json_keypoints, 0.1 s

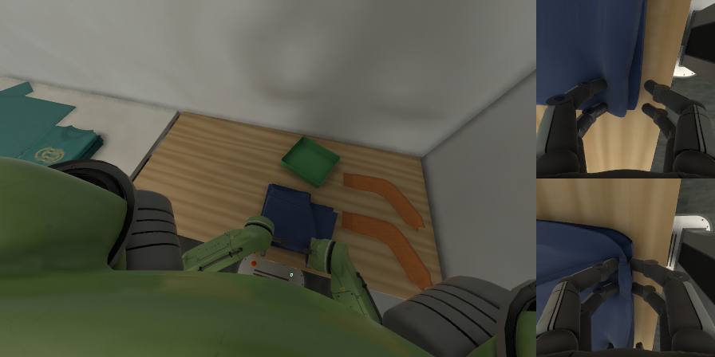R 212 -130 50, 15 0 -99, -99 0 -15, 11, tips 18 -16 145, 18 11 144, -18 12 144, -18 -17 145. L 219 72 50, 14 1 -99, -99 1 -14, 47, tips 18 31 147, 18 -31 147, -18 -33 147, -18 32 147. Base. Camera 92 17 786, 47 12 -88, 26 -97 0
{"right": {"points": [194.2, -130.4, 168.7, 227.3, -130.3, 52.4, 196.9, -130.3, 47.8], "thumb": [18.3, -15.7, 144.5], "index": [18.4, 11.1, 144.1], "middle": [-18.4, 12.4, 144.0], "ring": [-18.4, -17.4, 145.4]}, "left": {"points": [201.7, 70.4, 168.9, 185.5, 71.8, 45.4, 251.6, 71.3, 54.8], "thumb": [18.2, 31.3, 146.9], "index": [18.4, -31.4, 146.8], "middle": [-18.4, -32.8, 147.0], "ring": [-18.4, 31.9, 146.9]}, "base": [0.0, 0.0, 0.000]}

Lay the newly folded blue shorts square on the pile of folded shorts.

{"right": {"points": [189.4, -129.7, 169.1, 220.3, -130.4, 51.9, 186.5, -130.8, 48.0], "thumb": [18.3, -16.7, 145.5], "index": [18.4, 14.1, 145.1], "middle": [-18.4, 14.4, 145.0], "ring": [-18.4, -11.7, 144.7]}, "left": {"points": [197.2, 70.3, 170.2, 175.9, 72.0, 47.0, 245.8, 71.4, 54.9], "thumb": [18.2, 29.9, 146.9], "index": [18.4, -36.7, 148.3], "middle": [-18.4, -35.7, 148.2], "ring": [-18.4, 29.4, 146.8]}}
